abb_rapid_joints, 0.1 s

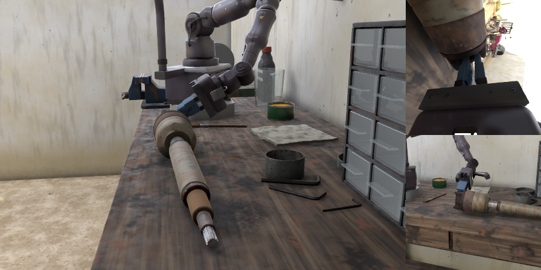R joints 17 71 -43 97 -24 44 32, 141 -400 975, -74 -46 -49, -37 -34 87, 9. Camera 626 -1290 1169, -42 87 -25, 90 43 -2
MoveAbsJ [16.6,70.9,-43.3,96.6,-24.0,43.6,31.9], vmax, fine, tool0;
g_MoveTo 8.9;

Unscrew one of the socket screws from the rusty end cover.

MoveAbsJ [21.6,64.5,-39.7,98.0,-22.1,41.0,26.5], vmax, fine, tool0;
g_MoveTo 23.9;
